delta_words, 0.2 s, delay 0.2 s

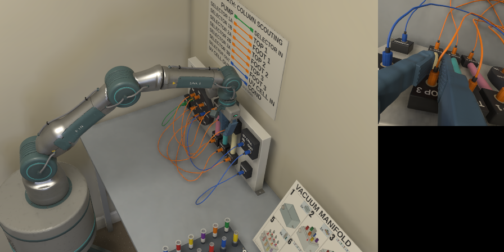R 141 1213 1265, 0 100 1, -47 -1 88, 12. Base. Camera 1451, 0 69 73, 100 0 0

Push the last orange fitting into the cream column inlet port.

R right 4 up 1 away 1 tipaway 0 close 12 B500500500
